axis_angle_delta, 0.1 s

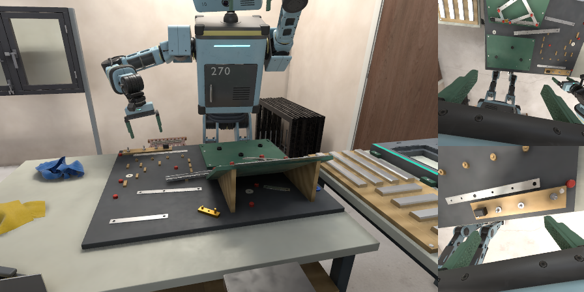R 353 -389 94, -1 16 -99, 17 -97 -15, 110. L 483 16 556, 0 0 -100, 0 -100 0, 110. Base. Camera 1396 -143 445, -92 6 -38, 6 100 0

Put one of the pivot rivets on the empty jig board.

right position: 0.4 0.0 0.3; rotation: -1.00 0.07 0.06 1.6
left position: 0.0 0.0 0.0
